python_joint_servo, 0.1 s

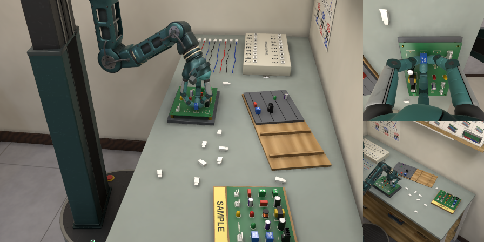R joints 14 -7 129 -19 -83 -161, 359 -118 57, -1 -7 -100, -78 62 -4, 7, tips 0 -15 151, 13 8 152, -4 2 151. Torso joints 686. Base. Camera 357 -1232 715, -4 84 -55, 100 2 -4
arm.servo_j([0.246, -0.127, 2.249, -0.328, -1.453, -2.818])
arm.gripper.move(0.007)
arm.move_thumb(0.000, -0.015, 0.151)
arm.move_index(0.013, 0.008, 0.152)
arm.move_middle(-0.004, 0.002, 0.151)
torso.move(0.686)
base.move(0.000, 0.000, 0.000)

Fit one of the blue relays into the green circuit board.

arm.servo_j([0.246, -0.130, 2.243, -0.329, -1.446, -2.815])
arm.gripper.move(0.000)
arm.move_thumb(0.000, -0.003, 0.146)
arm.move_index(-0.002, -0.001, 0.142)
arm.move_middle(0.005, -0.005, 0.145)
